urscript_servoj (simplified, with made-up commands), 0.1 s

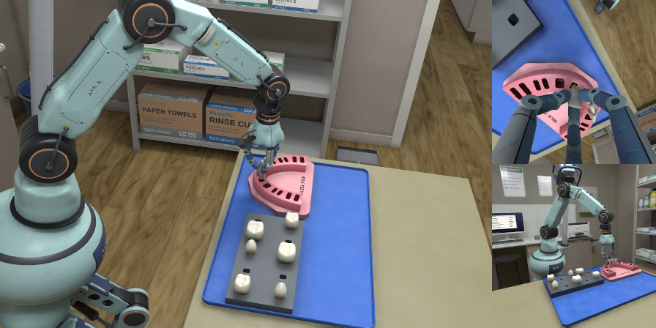R joints -12 23 98 0 49 -86, 474 108 97, -1 3 -100, -13 99 3, 13, tips 0 -14 146, 13 8 146, -12 7 147. Torso joints 228. Base. Camera 246 -971 905, 13 80 -59, 99 -13 5
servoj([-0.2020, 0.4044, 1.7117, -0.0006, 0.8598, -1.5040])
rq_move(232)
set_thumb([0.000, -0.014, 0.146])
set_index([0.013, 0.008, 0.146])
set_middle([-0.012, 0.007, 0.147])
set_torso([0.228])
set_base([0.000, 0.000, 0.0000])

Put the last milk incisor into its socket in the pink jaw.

servoj([-0.2013, 0.4165, 1.7185, 0.0002, 0.8388, -1.5047])
rq_move(255)
set_thumb([0.000, -0.008, 0.144])
set_index([0.006, 0.004, 0.142])
set_middle([-0.004, 0.002, 0.142])
